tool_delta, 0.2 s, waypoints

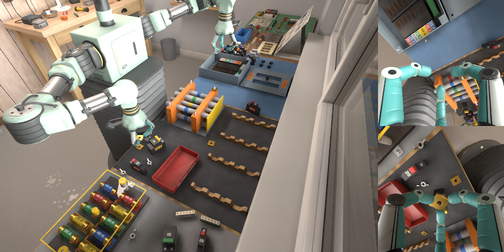R -228 631 572, 0 100 0, 5 0 100, 31, tips 0 -23 132, 21 11 132, -21 11 132. L 162 482 1058, 0 100 0, 88 0 -48, 42, tips 0 29 132, 25 -14 133, -25 -15 132. Base. Camera 1492, -3 70 71, 100 4 0

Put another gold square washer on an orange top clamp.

R461569486500500460485t500513492i479489484m520489485 L500500500500500500501t500499500i500500500m501500500 B500500500
